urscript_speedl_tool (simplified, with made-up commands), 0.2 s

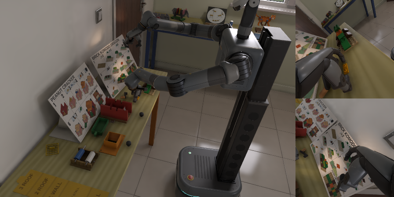R -54 725 1564, 0 100 0, -99 0 -17, 29, tips 18 15 108, 27 77 109, 6 44 75, -13 40 67. L -4 978 1333, -1 100 0, -20 0 -98, 27, tips 17 -16 108, 27 -76 109, 6 -44 75, -13 -40 67. Camera 977, 4 59 81, 100 -7 0

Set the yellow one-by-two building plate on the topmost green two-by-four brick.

right: speedl(in_tool([0.000, 0.000, 0.000, 0.00, 0.00, 0.00]), a=5)
right: rq_move(178)
right: set_thumb([0.000, 0.000, 0.000])
right: set_index([0.000, 0.000, 0.000])
right: set_middle([0.000, 0.000, 0.000])
right: set_ring([0.000, 0.000, 0.000])
left: speedl(in_tool([0.000, 0.000, 0.000, 0.00, 0.00, 0.00]), a=5)
left: rq_move(197)
left: set_thumb([0.000, -0.020, 0.000])
left: set_index([0.001, 0.021, -0.002])
left: set_middle([0.000, 0.000, 0.000])
left: set_ring([0.000, 0.000, 0.000])
